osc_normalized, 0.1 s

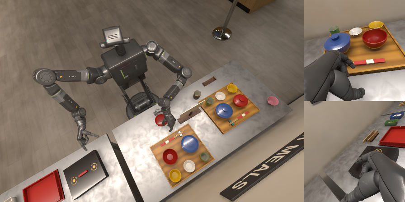R 383 -494 250, 79 34 -50, 39 -92 -1, 67, tips 15 -9 124, 15 102 125, 6 44 74, -10 40 66, -22 40 59. L 538 19 100, 12 -38 -92, -97 -25 -2, 36, tips 15 -12 125, 15 -82 126, 6 -43 74, -10 -40 66, -22 -38 59. Base. Camera 764 -127 1215, -40 13 -91, 51 86 -10

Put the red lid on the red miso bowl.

[0.000, 0.000, 0.000, 0.000, 0.000, 0.000, -0.39, 0.000, 0.000, 0.000, 0.000, 0.000, 0.000, 0.000, 0.000, 0.000, 0.000, 0.000, 0.000, 0.000, 0.000, 0.000, -0.071, 0.009, 0.008, -0.108, -0.037, 0.049, 0.24, 0.000, 0.000, 0.000, 0.000, 0.000, 0.000, 0.000, 0.000, 0.000, 0.000, 0.000, 0.000, 0.000, 0.000, 0.000, 0.000, 0.000, 0.000]
